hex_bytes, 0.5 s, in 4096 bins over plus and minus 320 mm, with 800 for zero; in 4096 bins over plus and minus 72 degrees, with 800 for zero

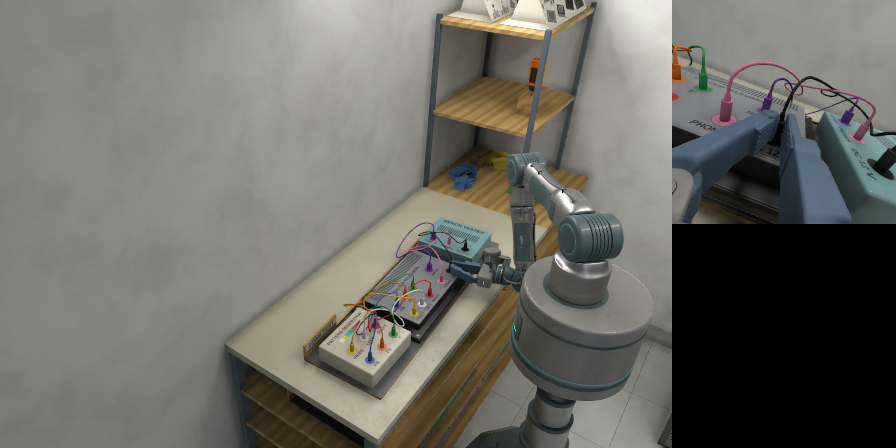R 395 1243 1607, -89 7 44, 44 -2 90, 8. Base. Camera 1325, -1 55 83, 100 2 0

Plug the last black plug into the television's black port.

86D81573A8238047F9D04800800800
